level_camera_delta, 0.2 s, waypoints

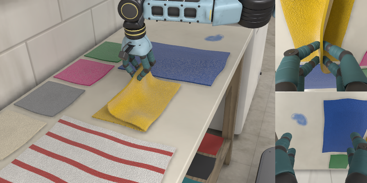R 252 256 1216, 0 100 0, -44 0 -90, 112, tips 19 -66 131, 19 66 131, -19 66 131, -19 -66 131. L -21 442 849, 3 99 16, -89 -5 45, 0, tips 19 5 132, 19 -8 130, -19 -8 131, -19 7 132. Camera 536, -3 51 86, 100 6 0

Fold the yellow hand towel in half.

R500500500500500500500 L479522524520507514500t500466474i500542463m500543461r500455457
